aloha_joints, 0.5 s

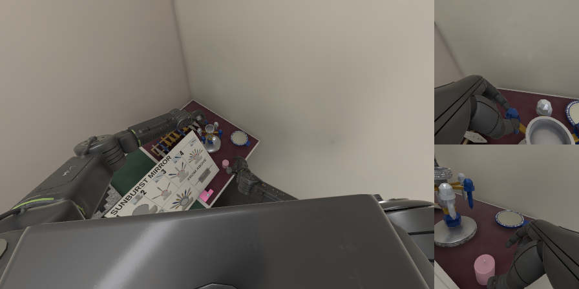R joints -5 30 -49 103 -33 -50 122, 390 -106 76, 33 46 -82, 81 -58 0, 34, tips 13 7 105, 13 71 106, 6 37 62, -8 33 55, -18 33 50. L joints 54 21 -84 63 52 -23 58, 608 16 154, -5 -50 -86, -100 10 0, 7, tips 13 -26 105, 13 -55 105, 5 -37 56, -8 -35 49, -18 -34 45. Torso joints 910. Base. Head -5 61. Camera 119 -6 782, 48 -4 -88, -9 -100 0
[0.945, 0.374, -1.464, 1.100, 0.905, -0.396, 1.007, 0.09, 0.013, -0.026, 0.105, 0.013, -0.055, 0.105, 0.005, -0.037, 0.056, -0.008, -0.035, 0.049, -0.018, -0.034, 0.045, -0.091, 0.531, -0.864, 1.790, -0.569, -0.880, 2.124, 0.42, 0.013, 0.007, 0.105, 0.013, 0.071, 0.106, 0.006, 0.037, 0.062, -0.008, 0.033, 0.055, -0.018, 0.033, 0.050, 0.910, 0.000, 0.000, 0.000, -0.086, 1.064]

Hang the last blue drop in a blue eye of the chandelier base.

[0.937, 0.365, -1.465, 1.081, 0.904, -0.384, 1.001, 0.00, 0.014, -0.031, 0.103, 0.013, -0.050, 0.104, 0.005, -0.037, 0.056, -0.008, -0.036, 0.049, -0.018, -0.034, 0.044, -0.090, 0.529, -0.864, 1.790, -0.568, -0.882, 2.122, 0.42, 0.013, 0.007, 0.105, 0.013, 0.071, 0.106, 0.006, 0.037, 0.061, -0.008, 0.033, 0.055, -0.018, 0.033, 0.049, 0.910, 0.000, 0.000, 0.000, -0.086, 1.063]
